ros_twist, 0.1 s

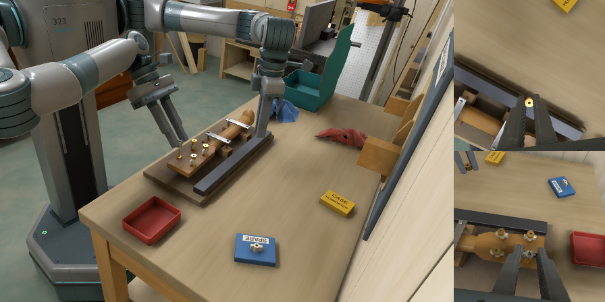R 559 8 125, 61 8 -79, 14 -99 0, 26. L 699 180 151, 0 0 -100, 71 -70 0, 13. Base. Camera 1084 -479 581, -50 67 -56, 76 65 10

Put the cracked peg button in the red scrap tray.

right_twist: {linear: {x: 0.066, y: -0.127, z: 0.033}, angular: {x: 0.03, y: 0.03, z: 0.13}}
right_gripper: {position: 0.000}
left_twist: {linear: {x: 0.000, y: 0.000, z: 0.000}, angular: {x: 0.00, y: 0.00, z: 0.00}}
left_gripper: {position: 0.000}
cmd_vel: {linear: {x: 0.000, y: 0.000}, angular: {z: 0.00}}
